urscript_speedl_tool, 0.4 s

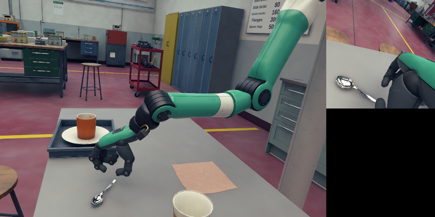R -118 415 636, 0 100 0, -97 0 26, 17, tips 24 32 133, 26 83 135, 9 55 93. Camera 457, 3 29 96, 99 -10 0

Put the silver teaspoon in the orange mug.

speedl(in_tool([0.001, -0.002, 0.033, 0.00, 0.00, 0.00]), a=5)
rq_move(220)
set_thumb([0.000, 0.000, 0.000])
set_index([0.000, 0.000, 0.000])
set_middle([0.000, 0.000, 0.000])
